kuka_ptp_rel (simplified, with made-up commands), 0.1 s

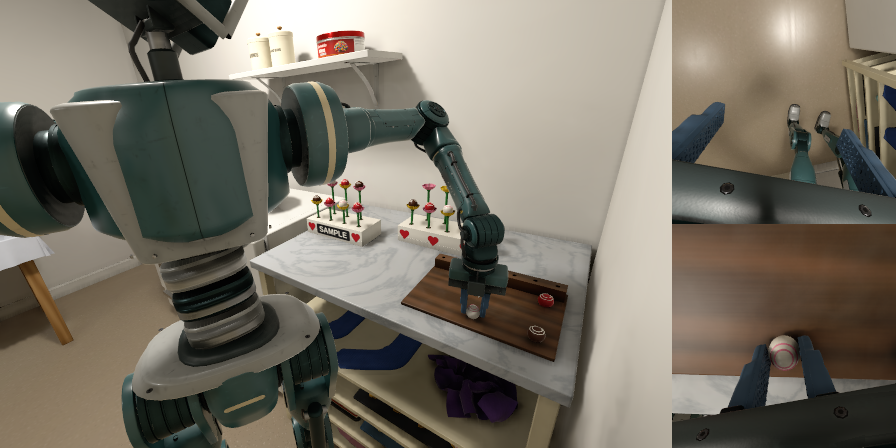R joints 90 72 132 114 -65 -58 -147, -79 -514 34, 9 -9 -99, -74 -67 0, 29. L joints 82 58 -73 97 -93 100 -142, 473 317 269, 0 0 -100, 0 -100 0, 110. Torso joints 488. Base. Camera -513 -33 508, 87 -32 -38, -38 -92 -8

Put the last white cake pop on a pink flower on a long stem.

R: PTP_REL {A1 0.14, A2 -1.70, A3 -2.28, A4 1.35, A5 -0.55, A6 -2.19, A7 1.12}
R: GRIP(25.8)
